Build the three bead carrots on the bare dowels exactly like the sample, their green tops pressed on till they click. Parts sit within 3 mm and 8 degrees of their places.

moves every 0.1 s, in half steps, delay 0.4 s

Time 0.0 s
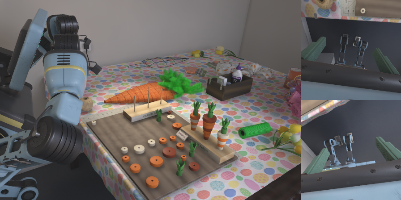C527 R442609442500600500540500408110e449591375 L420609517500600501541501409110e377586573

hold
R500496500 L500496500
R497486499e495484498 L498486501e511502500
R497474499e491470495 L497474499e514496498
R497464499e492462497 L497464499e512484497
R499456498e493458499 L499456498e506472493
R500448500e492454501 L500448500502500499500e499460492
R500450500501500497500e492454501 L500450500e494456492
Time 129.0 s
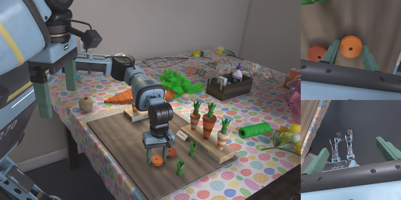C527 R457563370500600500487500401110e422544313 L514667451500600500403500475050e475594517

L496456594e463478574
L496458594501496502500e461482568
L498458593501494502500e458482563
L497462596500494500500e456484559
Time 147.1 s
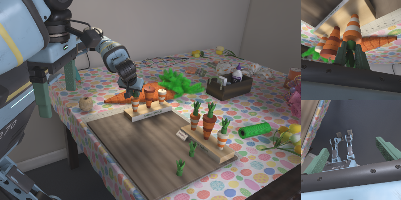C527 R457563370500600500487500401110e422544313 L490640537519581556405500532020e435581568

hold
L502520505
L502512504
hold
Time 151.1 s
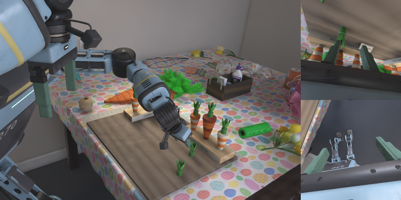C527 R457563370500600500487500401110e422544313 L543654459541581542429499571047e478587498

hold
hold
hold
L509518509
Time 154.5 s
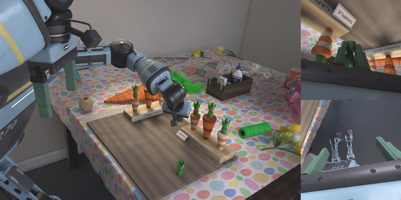C527 R457563370500600500487500401110e422544313 L538647505519581556405500533020e472582527

L471474601501468502500
L473476596500470500500
L478482578500476500500
L485488555500486500500
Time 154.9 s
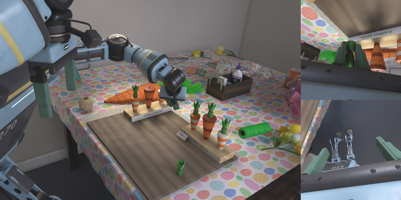C527 R457563370500600500487500401110e422544313 L531640527504581559400500507020e465578539

L493494529502494499500
hold
hold
hold
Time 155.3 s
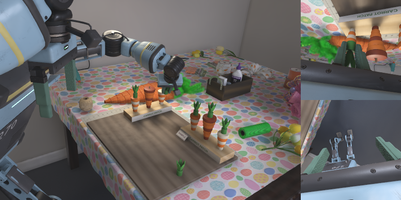C527 R457563371500600500487500401110e422544313 L526636546492581558401500487020e460578546

L498502510
L495502524
L494502536
L495504542
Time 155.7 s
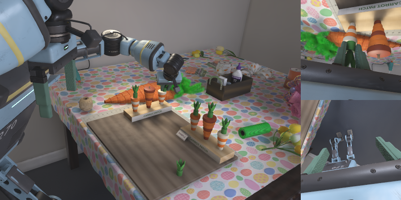C527 R457563370500600500487500401110e422544313 L526635548492581558401500485020e460578547

L494506540
L494508531e493496510
L497510519e495496504
L500512504
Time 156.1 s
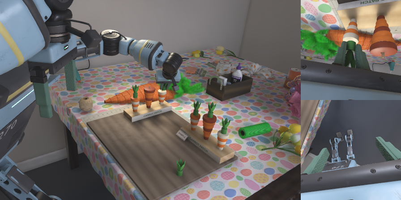C527 R457563370500600500487500401110e422544313 L524636556491581558401500485020e457579550

L500516500
L500514500
L501518502
L502518504
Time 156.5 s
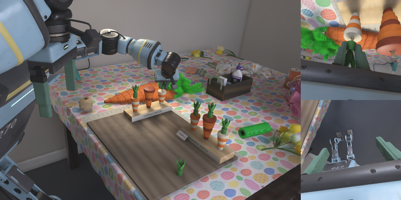C527 R457563370500600500487500401110e422544312 L524638560491581558401500485020e456579552

L500524504
L501530506
L501530506
hold
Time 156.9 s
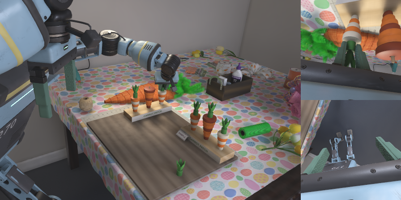C527 R457563370500600500487500401110e422544312 L524640560492580559401501485020e456580551

L501522506
L502514504
L502512504
hold
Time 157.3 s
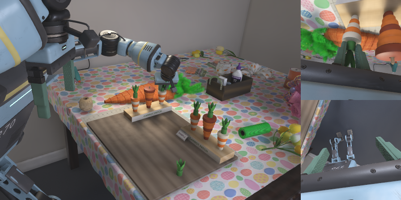C527 R456563370500600500487500401110e422544312 L524640560492580560401501485021e456580551

hold
L501504502496500502509
L501496502
L503492501
L503490501500500500509
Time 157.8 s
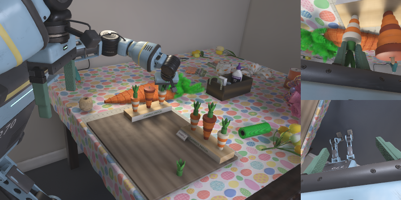C527 R457563370500600500487500401110e422544312 L524640560491580559401500485020e456580551

hold
L499492498502500499509
hold
hold
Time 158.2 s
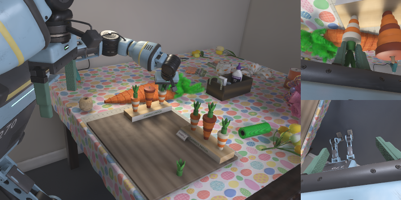C527 R457563371499600500487500401110e422544312 L524640560491581558401499485021e456580551

L500498500500500500490
L500496500
L500488500
L501482502
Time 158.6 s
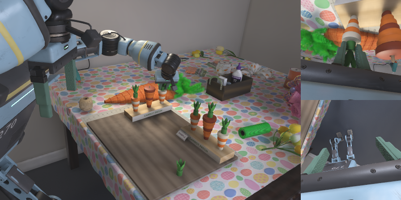C527 R457563370500600500487500401110e422544312 L524639560491581558401500485022e456580551

L498484501
L497492499
L497502499
L499510498
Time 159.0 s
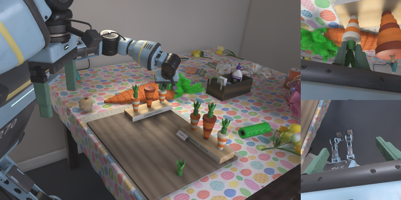C527 R457563371500600500487500401110e422544312 L524638560492581558401501485021e455579552

L499514498
L498514496501500502500
L499510498
L499506498500500500523
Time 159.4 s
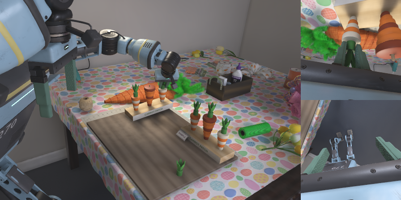C527 R457563371500600500487500401110e422544312 L524637561492581558401501485021e456579552

hold
hold
hold
L499498498
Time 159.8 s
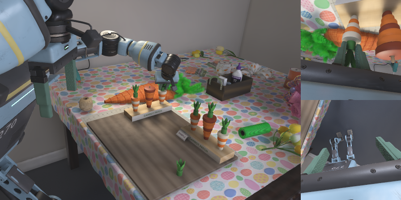C527 R457563370500600500487500401110e422544312 L524640561491581558401499486021e456580552

L501478488
L504458480
L503448477
Re498500501 L502450479497500499500e502474495
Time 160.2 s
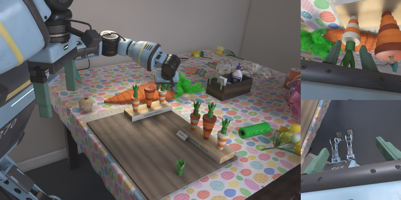C527 R457563370500600500487500401110e422544312 L524640560491581558401500486044e456580552

L502462490481496497500
L499474503462492493500
L497478512445488490500
L497478517437486487500
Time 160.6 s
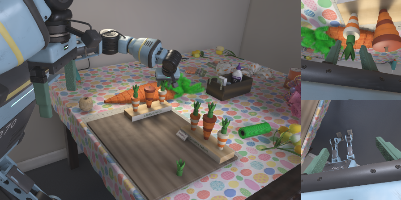C527 R457563370500600500487500401110e422544312 L524631556492581558401500486044e456576551

L499480518441488487500
L500486515456492489500
L499498512475496494500
L499508507489498496472
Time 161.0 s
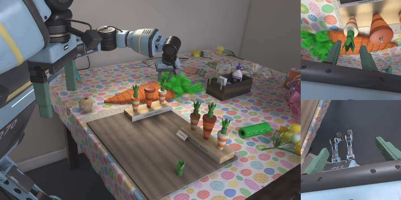C527 R457563370500600500487500401110e422544313 L524625557494596529402500479044e450575557

L500510504
L499508503
L500508500
L500512500
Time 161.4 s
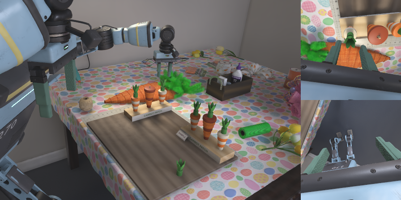C527 R457563370500600500487500401110e422544312 L524623560499600501404500474044e447577560

L500514500
L500516500
L500516500
L500518500
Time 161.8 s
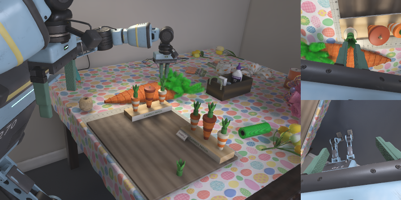C527 R457563370500600500487500401110e422544313 L524625560500600500404500473016e447578560

L500524500
L500528500
hold
hold
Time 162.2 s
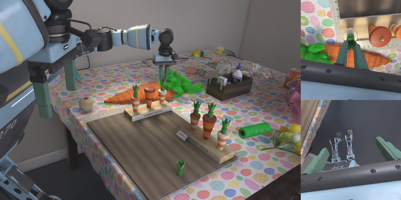C527 R457563370500600500487500401110e422544313 L524627560501600500404501473016e446579560

L498514501
L498502501
Re500502500 L499496498e501490497
L499492498501500502527
hold
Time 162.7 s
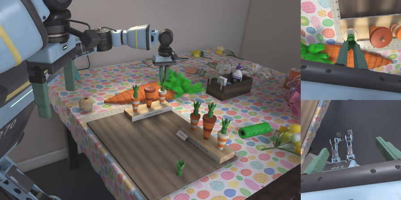C527 R457563370500600500487500401110e422544312 L524627560501600500404501473014e446579560

L500496500
hold
L501502502
L500514500
